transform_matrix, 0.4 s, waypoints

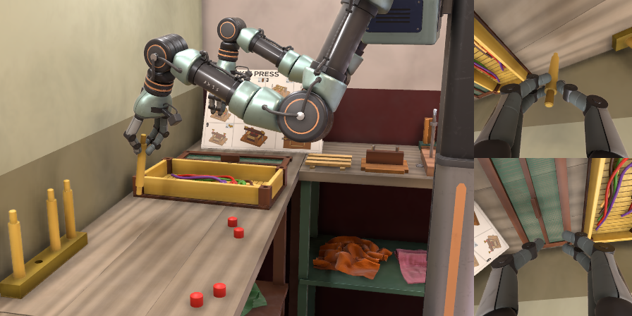R 571 -205 989, 17 0 -98, 0 100 0, 28, tips 0 -23 146, 12 22 147, -12 22 147. L 563 265 978, 38 -16 -91, 39 92 0, 8, tips 0 13 144, 12 -11 146, -12 -14 147. Base. Camera -75 1340 1278, 35 -90 -26, -93 -36 0
right matrix: -0.985 0.002 0.175 0.571 0.002 1.000 -0.001 -0.205 -0.175 0.000 -0.985 0.989; gripper: 0.028; thumb: 0.000 -0.023 0.146; index: 0.012 0.022 0.147; middle: -0.012 0.022 0.147
left matrix: -0.839 0.391 0.378 0.563 0.356 0.920 -0.161 0.265 -0.410 0.000 -0.912 0.978; gripper: 0.008; thumb: 0.000 0.013 0.144; index: 0.012 -0.011 0.146; middle: -0.012 -0.014 0.147
base: 0.000 0.000 0.000

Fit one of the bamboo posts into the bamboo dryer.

right matrix: -0.985 0.001 0.175 0.571 0.001 1.000 0.000 -0.206 -0.175 0.000 -0.985 0.989; gripper: 0.027
left matrix: -0.763 0.549 0.341 0.603 0.501 0.836 -0.224 0.158 -0.408 0.000 -0.913 0.986; gripper: 0.000; thumb: 0.000 -0.009 0.133; index: 0.012 0.005 0.138; middle: -0.012 0.007 0.137
